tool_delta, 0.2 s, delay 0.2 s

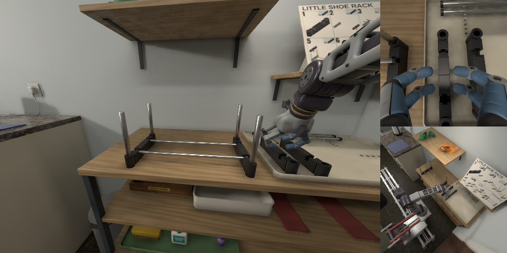R 325 206 429, 6 88 48, 99 0 -13, 34, tips 18 -25 130, 18 25 131, -18 25 131, -18 -25 130. Base. Head 7 18. Camera 271, 0 31 95, 100 0 0

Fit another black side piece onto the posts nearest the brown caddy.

R495500518500496500500t500501500i500500500m500500500r500500500 B500500500 E499500
